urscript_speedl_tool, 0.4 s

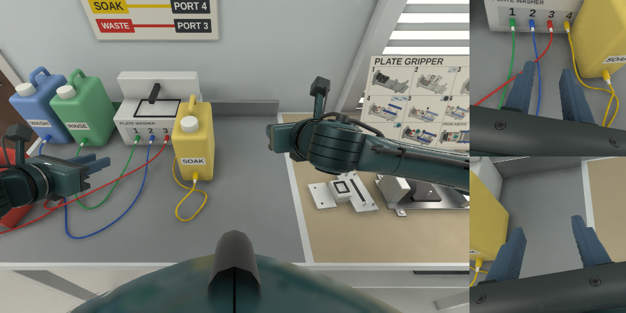R 108 339 385, -13 57 81, 99 1 15, 52. L -310 388 337, 25 52 81, 96 -2 -29, 29. Base. Head 0 48. Camera 581, 0 74 67, 100 0 0

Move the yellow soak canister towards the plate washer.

speedl(in_tool([-0.087, 0.202, -0.042, 0.08, 0.05, -0.06]), a=5) # right
rq_move(135) # right
speedl(in_tool([0.000, 0.000, 0.000, 0.00, 0.00, 0.00]), a=5) # left
rq_move(189) # left
set_base([0.000, 0.000, 0.000])
set_head([0.00, 0.00])
